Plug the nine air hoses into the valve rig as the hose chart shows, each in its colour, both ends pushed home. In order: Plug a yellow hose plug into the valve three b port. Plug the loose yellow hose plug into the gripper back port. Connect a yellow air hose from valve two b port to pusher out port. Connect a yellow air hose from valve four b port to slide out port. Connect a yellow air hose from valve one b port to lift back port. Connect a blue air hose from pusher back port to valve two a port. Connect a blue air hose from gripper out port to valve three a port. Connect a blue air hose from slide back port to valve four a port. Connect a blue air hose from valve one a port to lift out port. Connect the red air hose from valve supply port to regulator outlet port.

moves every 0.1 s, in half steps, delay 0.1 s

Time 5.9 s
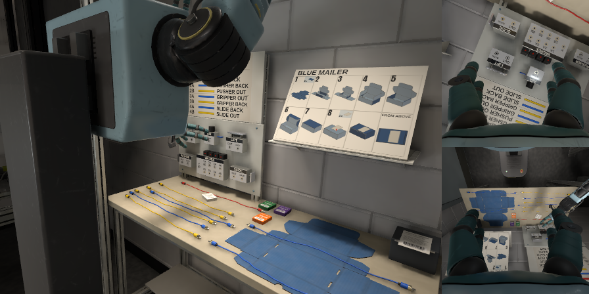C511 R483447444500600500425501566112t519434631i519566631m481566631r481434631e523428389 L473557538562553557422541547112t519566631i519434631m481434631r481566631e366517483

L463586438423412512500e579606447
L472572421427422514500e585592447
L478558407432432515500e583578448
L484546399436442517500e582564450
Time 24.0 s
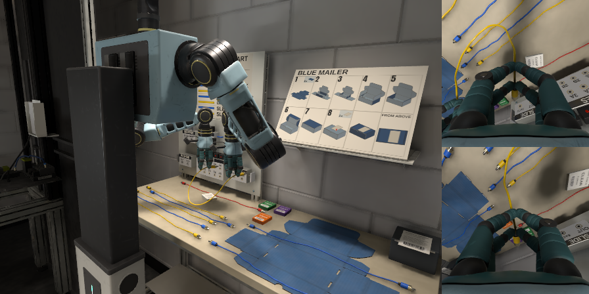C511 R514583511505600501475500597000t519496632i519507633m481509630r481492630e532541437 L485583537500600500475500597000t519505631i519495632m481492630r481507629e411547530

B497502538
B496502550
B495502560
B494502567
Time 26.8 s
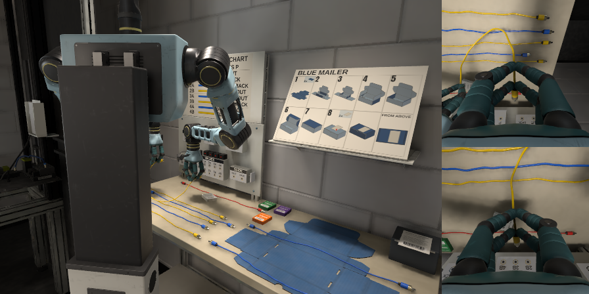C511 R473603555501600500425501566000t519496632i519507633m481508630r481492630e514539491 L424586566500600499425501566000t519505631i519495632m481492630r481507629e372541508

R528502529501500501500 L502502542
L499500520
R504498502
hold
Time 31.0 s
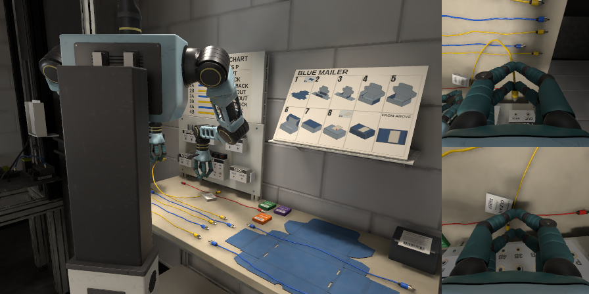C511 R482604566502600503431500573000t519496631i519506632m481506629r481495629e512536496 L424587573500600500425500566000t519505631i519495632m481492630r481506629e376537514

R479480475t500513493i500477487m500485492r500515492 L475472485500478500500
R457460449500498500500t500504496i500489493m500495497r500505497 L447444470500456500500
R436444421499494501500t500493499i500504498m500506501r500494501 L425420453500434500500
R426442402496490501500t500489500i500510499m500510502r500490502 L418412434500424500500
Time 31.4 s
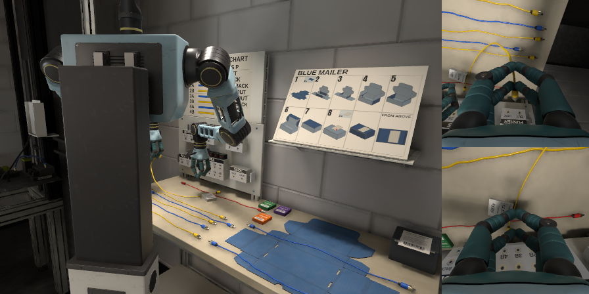C511 R478600562502600503431499572000t519494630i519506631m481506629r481494629e514537494 L419581571500600500415500553000t519505631i519495632m481492630r481506629e373538512

R441446391494492503500t500491501 L429418408500418500500e415506465
R470454387494498503500i500507501 L444432383499420501500e383482476
R527472403494510503500 L463450362496426501500e376466480
R574490424496518501500 L475462355494436500500e395466476
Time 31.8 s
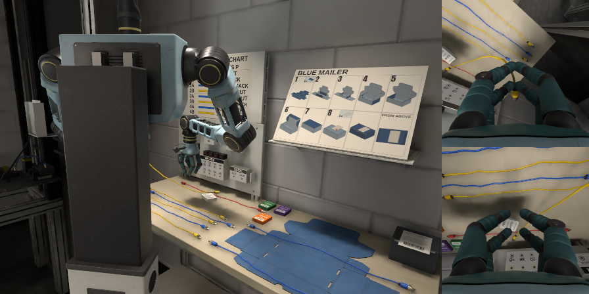C511 R469591543500600501429499570014t519485631i519515631m481515631r481486631e518540486 L407567554501600503400500507000t519505631i519495632m481492630r481506629e358540505

R599502447496522501500 L485472368494446500500e423472477
R596506461497520500500 L491478392494456500500e445476483
R564506478497514500500 L496488432496472501500e469484491
L497494467
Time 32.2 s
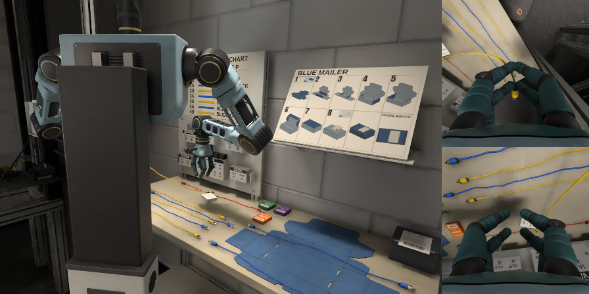C511 R484591534500600500438500578015t519485631i519515631m481515631r481485631e530540474 L405562533500600502403501475000t519505631i519495632m481492630r481506629e342535500

hold
hold
R499498499501500499500
hold
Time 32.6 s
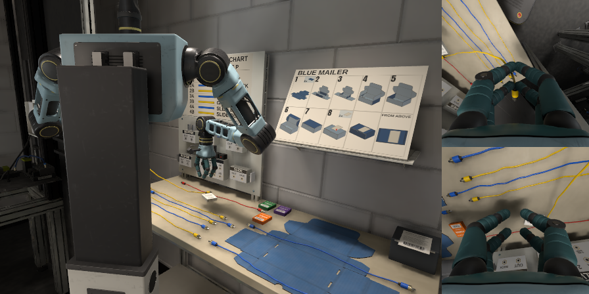C511 R486591533500600499439500579015t519485631i519515631m481515631r481485631e532539472 L404562531500600500404500472000t519505631i519495632m481492630r481506629e340534500

hold
hold
R500500497
hold
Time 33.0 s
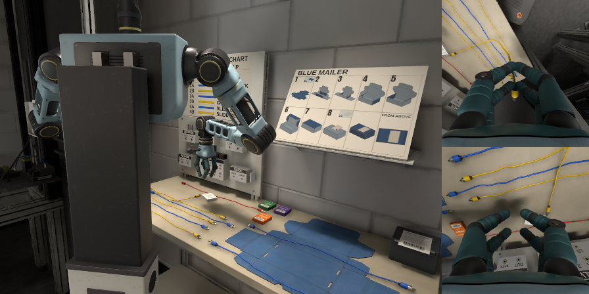C511 R486591533500600500439500579015t519485631i519515631m481515631r481485631e532539472 L405561531500600500404500472000t519505631i519495632m481491630r481506629e340534500

R500502497
hold
hold
hold
hold
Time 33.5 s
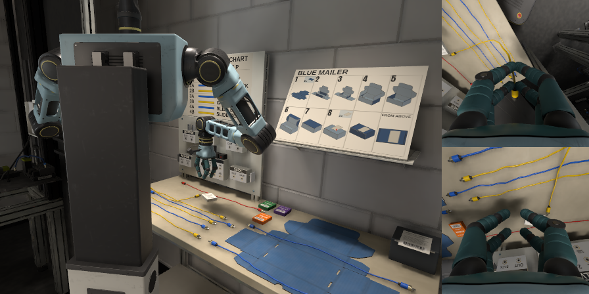C511 R486592533500600500439500579015t519485631i519515631m481515631r481485631e532539472 L404562531500600500404500472000t519505631i519495632m481491630r481506629e340534500

R477514525497498503500
R453530555496498507500
R431546582494496508500
R423550593494496508500
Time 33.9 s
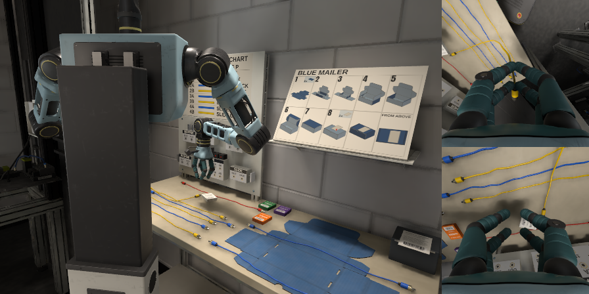C511 R482595539498600498438500579015t519485631i519515631m481516631r481485631e528540476 L405561530500600500404500472000t519505631i519495632m481491630r481506629e340534500

R427548589494494508500
R437540573497496508500
R461524546500496506500
hold
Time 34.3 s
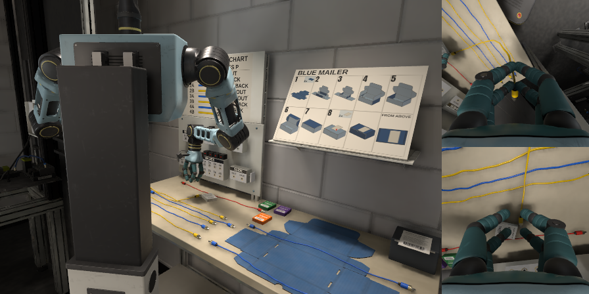C511 R469604554493599492436501577015t519485631i519515631m481516631r481485631e512540490 L404562531500600500404500472000t519505631i519495632m481491630r481506629e340534500

R496500504
hold
hold
hold
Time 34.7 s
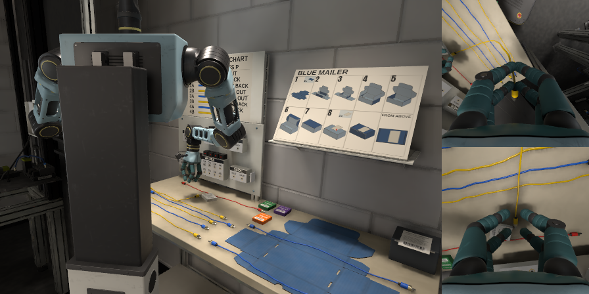C511 R468604555492599493435500576015t519485631i519515631m481516631r481485631e509539493 L404561531500600500404500472000t519505631i519495632m481491630r481506629e340534500

hold
hold
R501498499
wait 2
R501538499500502500500
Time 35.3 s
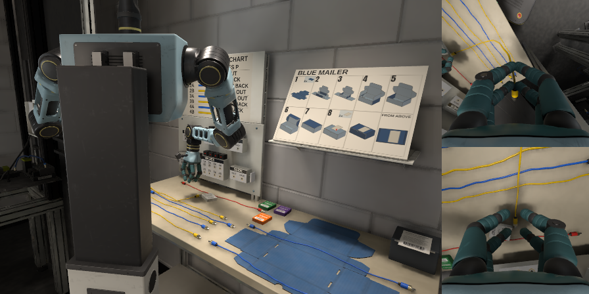C511 R468604556492599494435500576015t519485631i519515631m481516631r481485631e509539493 L404562531500600500404500472000t519505631i519495632m481491630r481506629e340534500

R501574499500506500500
R501598499
R501594499
R500578497
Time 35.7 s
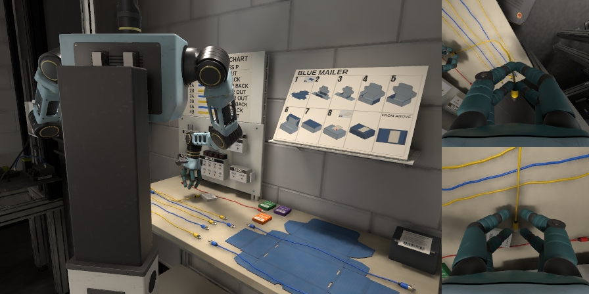C511 R468615556492599493437501578015t519484631i519515631m481516631r481485631e505540493 L404562531500600500404500472000t519505631i519495632m481491630r481506629e340534500

R502556496
R502532496
hold
hold
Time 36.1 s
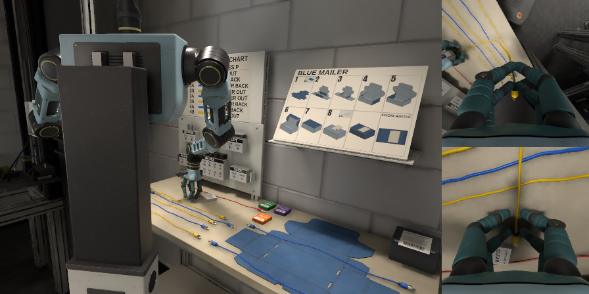C511 R468626556492599493437500578015t519484631i519515631m481515631r481485631e499539495 L404562531500600500404500472000t519505631i519495632m481491630r481506629e340534500

hold
Rm500500501
Rt500504500i500496500m500496501r500503501
R501506499t500504499i500493498m500495499r500505499
Rt500509496i500485494m500486494r500515494
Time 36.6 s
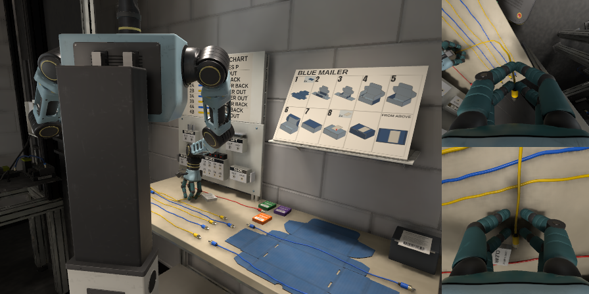C511 R468626556492600494437500578014t519485631i519515631m481515631r481484631e499539495 L404562531500600500404500472000t519505631i519495632m481491630r481506629e340534500

R502510496t500514493i500478489m500478489r500524489
Rt500511495i500484492m500483492r500520491
Rt500506498i500490496m500488495r500514495
Rt500503499i500495498m500493497r500509497
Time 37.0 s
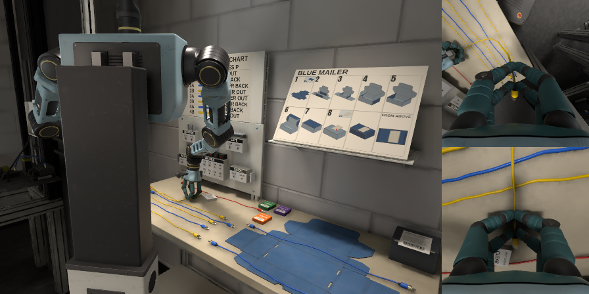C511 R468627556493600494438500578000t519493628i519504627m481507628r481491628e499539495 L404562531500600500404500472000t519505631i519495632m481491630r481506629e340534500

hold
R501504499t500503499i500495498m500493497
Ri500496499m500494498r500508498
Rt500504499i500495498m500493497r500509497
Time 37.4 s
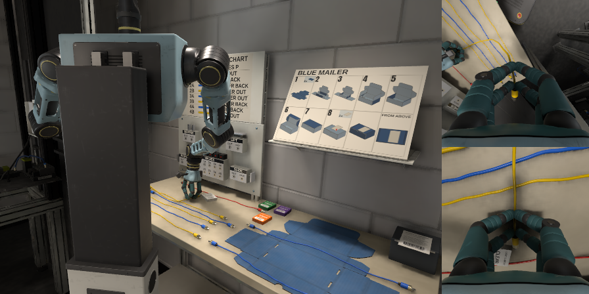C511 R468627556493600494438500578000t519492629i519504628m481507628r481491629e499539495 L404562531500600500404500472000t519505631i519495632m481491630r481506629e340534500

Rt500509496i500488493m500486493r500516492
Rt500511495i500484491m500483491r500519490
Rm500482491r500520490
hold
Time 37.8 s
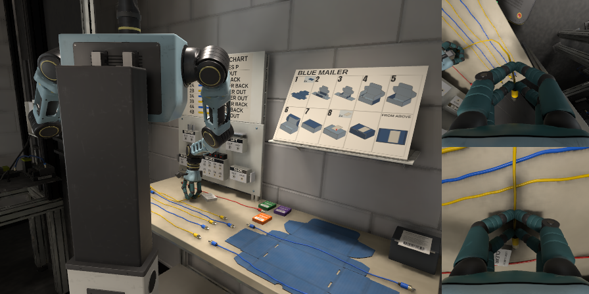C511 R468627556493600494438500578000t519493629i519504628m481507628r481491629e499539495 L404561531500600500404500472000t519505631i519495632m481491630r481506629e340534500

hold
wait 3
R501502499
hold
R501498499
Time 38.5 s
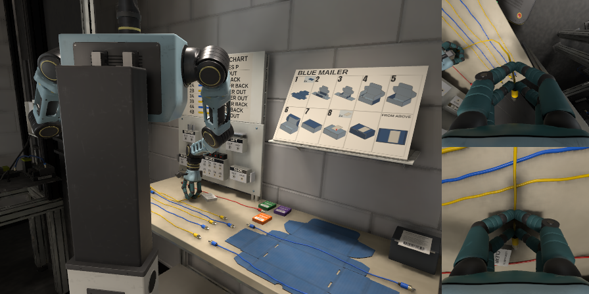C511 R468627556493600494438500578000t519493629i519504628m481506629r481491629e499539495 L404562531500600500404500472000t519505631i519495632m481491630r481506629e340534500

hold
R500496497i500484491
R500494497 L503506497500502500500
R500482497t500508497i500487494m500486493r500517492 L517538500500508500500e494490511
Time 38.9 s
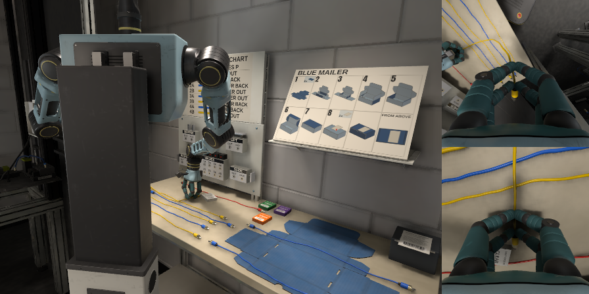C511 R468626556492600494438500578000t519493629i519504628m481507629r481491629e499539495 L404562531500600500404500472000t519505631i519495632m481491630r481506629e340534500

R500466497t500504499i500494498m500492497r500510496 L531578504500516500500e494484520
R500448497t500506498i500491496m500490495r500513494 L545616510500522500500e509496519
R500436497t500508497i500488494m500487494r500516493 L552636514499528499500
R499422496t500510495i500486492m500484492r500518491 L562642521500534497500
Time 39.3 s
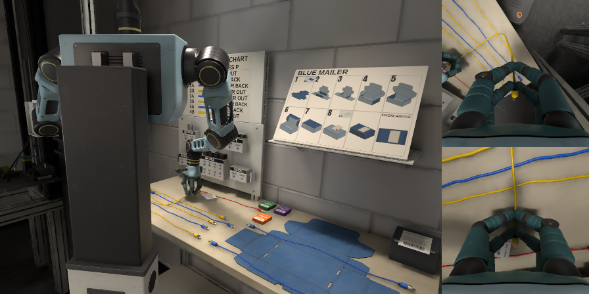C511 R468620556492600494437500578000t519493629i519504629m481507629r481491630e502540494 L410576532499600500402499481000t519505631i519495632m481491630r481506629e340533502

R500410494500498500500t500511495i500484491m500482491r500520490e537492498 L571628532501540499500
R509406489503488494500t500512494i500482490m500481489r500521488 L579568554503546497500
R519412485507478490500 L584500577503550497500
R533428494509472489500 L578452583503546497500
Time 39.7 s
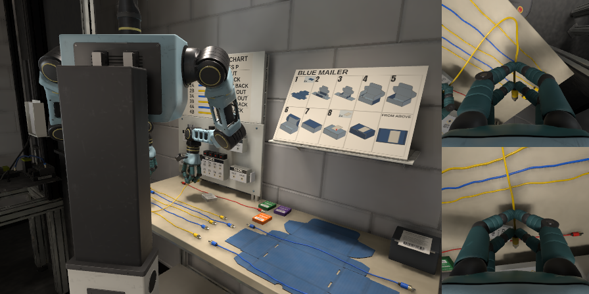C511 R468604555494600496435499576000t519494629i519504629m481507629r481492630e510540492 L423595540500600499400500506000t519505631i519495632m481491630r481506629e352537506

R541448505509474489500m500481490 L563438572501538499500
R534470509 L540452545501524499500
R515486505
L503492503
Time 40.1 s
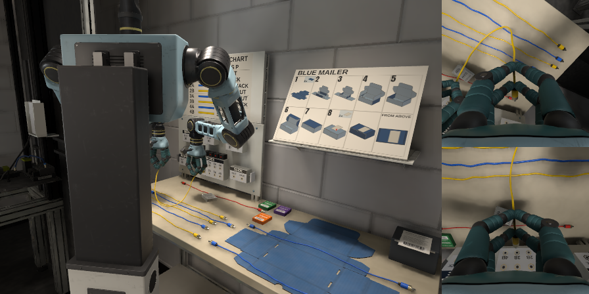C511 R475596556500600500425500566000t519494629i519504629m481507629r481492630e516538491 L433586551500600499404500527000t519505631i519495632m481491630r481506629e364533516

R497496497
hold
hold
hold
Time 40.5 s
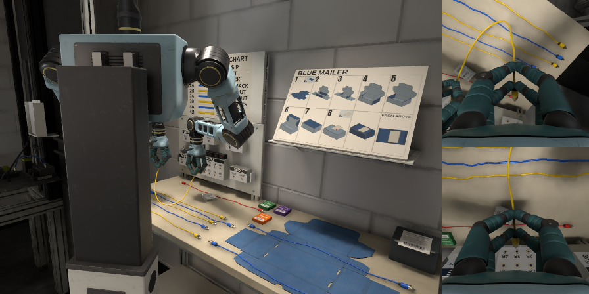C511 R475596556500600500425500566000t519494629i519504629m481507629r481492630e517537492 L433586552501600500404501528000t519505631i519495632m481491630r481506629e365533517

hold
hold
hold
hold
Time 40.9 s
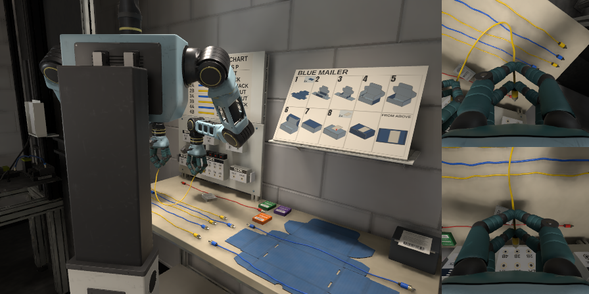C511 R475596556500600500425500566000t519494629i519504629m481507629r481492630e517537492 L433586552500600500404501528000t519505631i519495632m481491630r481506629e365533517

hold
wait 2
L501498499
Le518526478
Le534548454
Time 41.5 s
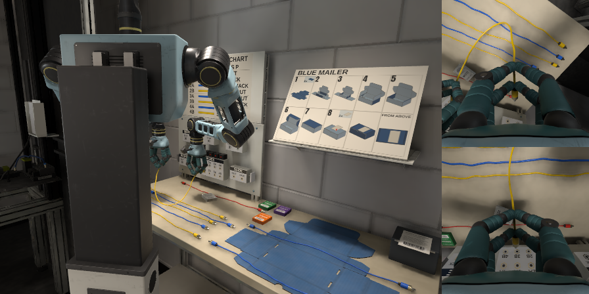C511 R475596556500600500425500566000t519494629i519504629m481507629r481492630e517537492 L433586552500600500404501528000t519505631i519495632m481491630r481506629e365533517

Le548560438
Le555554434
L499500496501500501500e563548432
Le561538439
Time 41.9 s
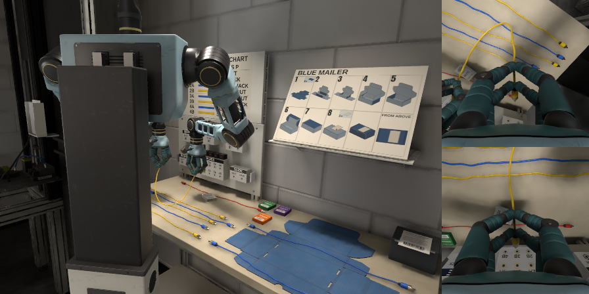C511 R475596556500600500425500566000t519494629i519504629m481507629r481492630e517537492 L433586552501600499404501528000t519505631i519495632m481491630r481506629e371541508

hold
hold
hold
hold
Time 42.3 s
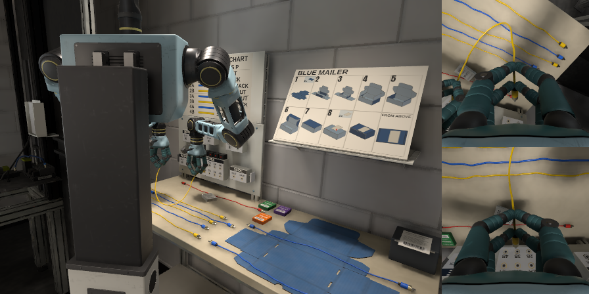C511 R475596556500600500425500566000t519494629i519504629m481507629r481492630e517537492 L433586552501600499404501528000t519505631i519495632m481491630r481506629e379546500

hold
R499504499 L496500501500502500500
R500528500 L481500526500512500500
R501550504501498499500 L463500557500526500500
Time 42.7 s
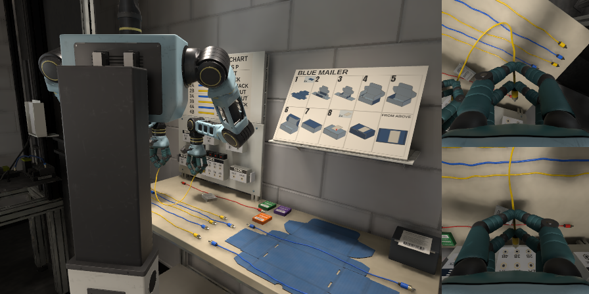C511 R475596556500600500425500566000t519494629i519504629m481507629r481492630e517537492 L433586552500600500404500528000t519505631i519495632m481491630r481506629e379546500

R515548522 L454500582501540501500
R530530538 L455500592501550501500
R536512543 L472500581500552500500
R533504535 L489498561500546500500
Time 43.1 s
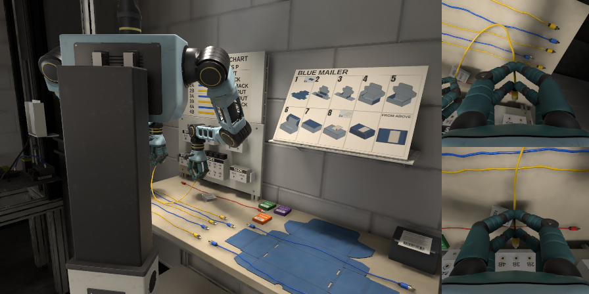C511 R477603560501600500424501565000t519494629i519504629m481506629r481492630e514537493 L426586564500600500412500548000t519505631i519495632m481491630r481506629e376542508

R521498519 L498498532501530499500
hold
R501496499 L500496500503504500500
hold
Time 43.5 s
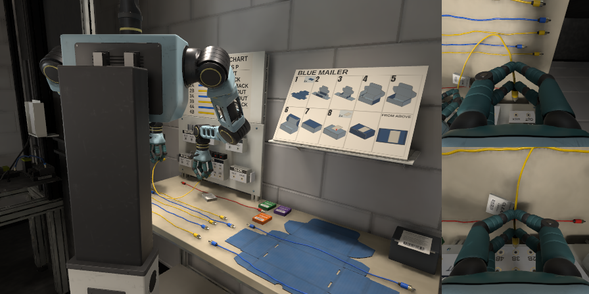C511 R481604565500600500424500565000t519494629i519504629m481506629r481492630e514536496 L425587573500600499424500565000t519505631i519495632m481491630r481506629e376537514

hold
hold
hold
hold
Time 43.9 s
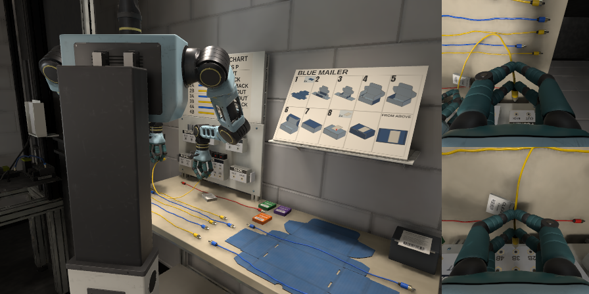C511 R481604565501600500424500565000t519494629i519504629m481506629r481492630e513536496 L425586573500600500424500565000t519505631i519495632m481491630r481506629e376537514

R500498497
R501498499
R508500509
R515502519500502503500
R518504522 L499500499
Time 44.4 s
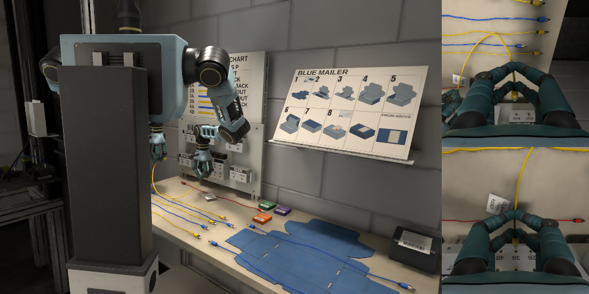C511 R482604565501600500424500565000t519494629i519504629m481506629r481492630e513535496 L425586573500600500424500565000t519505631i519495632m481491630r481506629e376537514

R518504519
R514506515
R511508509
R510504507
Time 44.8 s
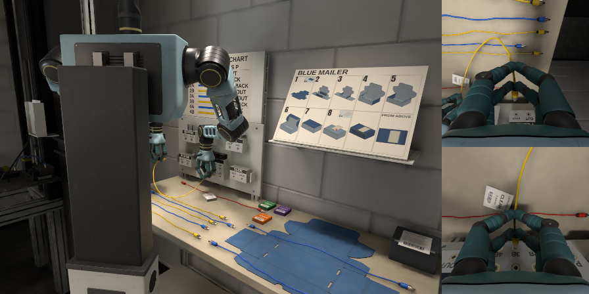C511 R485605569499600500425499566000t519494629i519504629m481506629r481492630e512534499 L425586573500600500424500565000t519505631i519495632m481491630r481506629e376537514

R508498509
hold
hold
Rt500509496i500487493m500486493r500517491
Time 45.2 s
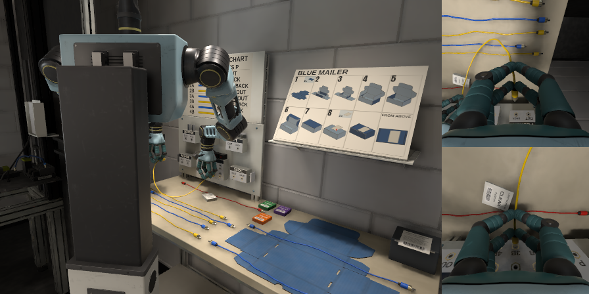C511 R486606570499600500425499566000t519494629i519504629m481506629r481492630e511533500 L425586573500600500424500565000t519505631i519495632m481491630r481506629e376537514

Rt500505499i500493497m500492497r500511496
R506500500t500502500i500497499m500497499r500506498
Rm500496499r500507497
Rt500503499r500508497
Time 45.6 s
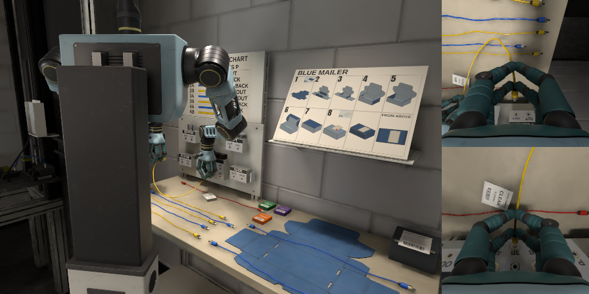C511 R486606571499600500425499566000t519493630i519505629m481507629r481491631e511533500 L425586573500600500424500565000t519505631i519495632m481491630r481506629e376537514

Ri500495498m500495498
hold
Rt500504498
hold
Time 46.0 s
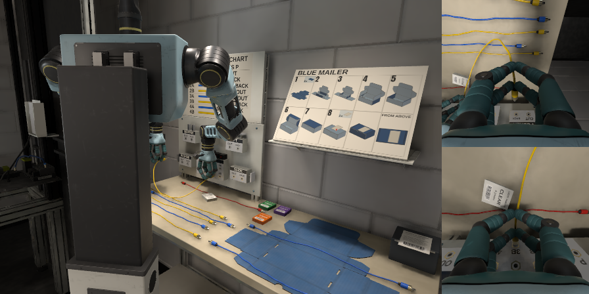C511 R487606571499600500425499566000t519493630i519505630m481506629r481495629e511533500 L425586573500600500424500565000t519505631i519495632m481491630r481506629e376537514

R501500499t500503501i500499502m500503502r500497502
R504502504
R507502507t500500501i500501500m500502501r500499501
R510500510t500504497i500493496m500494497r500506497
R512498510t500506496i500489495m500490496r500510496
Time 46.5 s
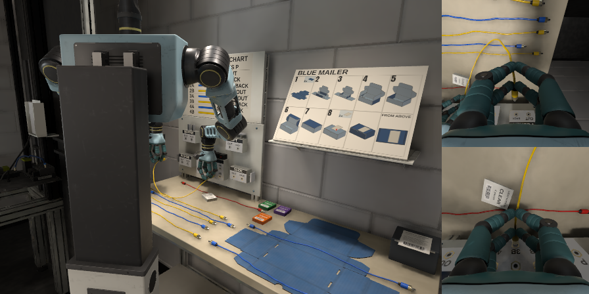C511 R487606571499600500425499566000t519493632i519507632m481508631r481493631e511532501 L425586573500600500424500565000t519505631i519495632m481491630r481506629e376537514

R514496512t500507497i500489495m500489496r500511496
R515494513t500508497i500488495m500489496r500512495
R517494515t500507498i500490496m500491497r500510496
R517494515t500507497i500489495m500490496r500512495
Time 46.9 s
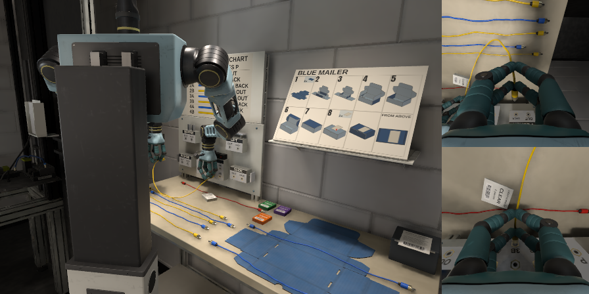C511 R487606572499600499425500566000t519494631i519505631m481506630r481494631e510532501 L424586572500600500424500565000t519505631i519495632m481491630r481506629e376537514

R511498509i500490495m500491496r500510495
R506498503t500505497i500491496m500492496r500509496
hold
hold
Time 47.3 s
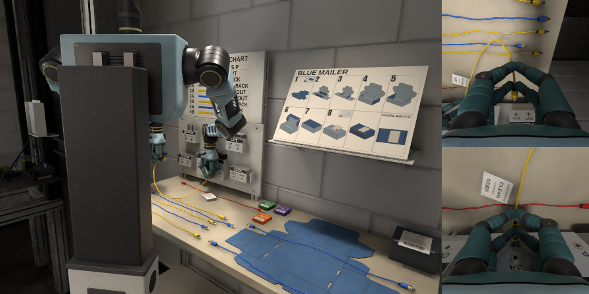C511 R489605574499600500425499566000t519494631i519505631m481506631r481494631e510531502 L425586573500600500424500565000t519505631i519495632m481491630r481506629e377537514

Rt500506498m500492497
hold
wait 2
R489498483t500505498i500493497m500493497r500508497
R478496468500498500500t500500499i500499498m500499498r500502498
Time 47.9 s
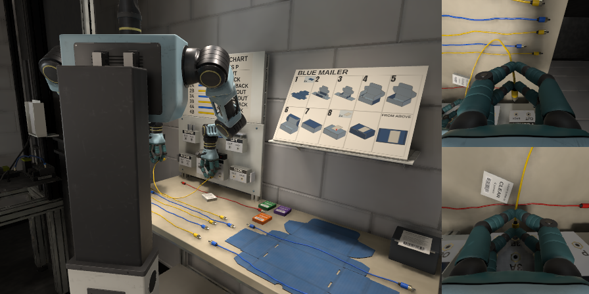C511 R489605574499600500425499566000t519494631i519505631m481506631r481494631e510531502 L425586573500600500424500565000t519505631i519495632m481491630r481506629e376537514

R478500468t500494500i500506500m500506500r500494500
R488506481t500492500i500509500m500508500r500491500
R496514493
R497518497
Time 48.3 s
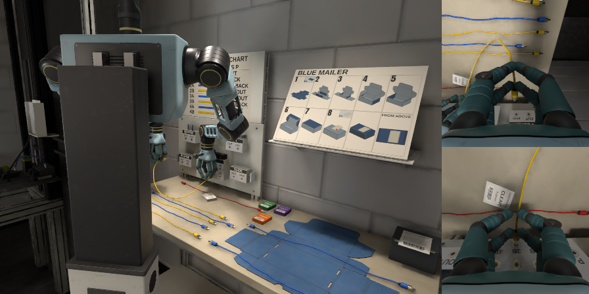C511 R486605570500600500424499566008t519487631i519511631m481512631r481488631e512533499 L425586573500600500424500565000t519505631i519495632m481491630r481506629e376537514

R499512499r500498500
hold
R500500497
hold
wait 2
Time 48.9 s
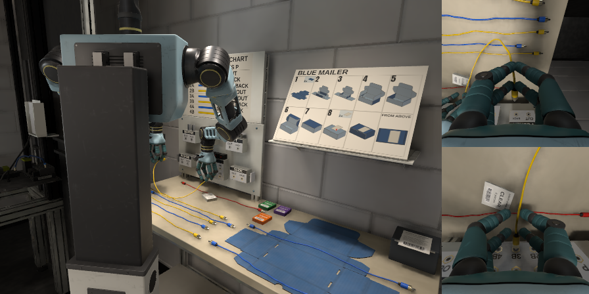C511 R486607570499600500424499565013t519485631i519515631m481514631r481485631e511533499 L425586573500600500424500565000t519505631i519495632m481491630r481506629e376537514

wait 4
R499498496t500505500i500495500m500496500r500505500
hold
Rt500505500m500496500r500505500
Rt500505500i500495500m500496500r500505500
